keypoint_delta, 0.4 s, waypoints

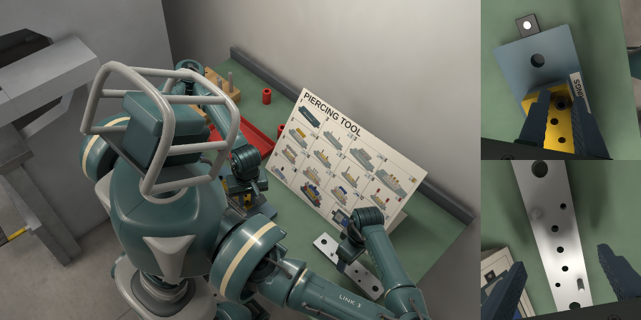R 274 1103 489, 1 100 -1, -75 0 -66, 76. L -5 1092 668, 0 100 0, -98 0 -20, 23. Base. Camera 1160, -2 80 60, 100 2 0

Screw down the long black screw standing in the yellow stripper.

R500500500 L500500500522500504477500495 B500500500
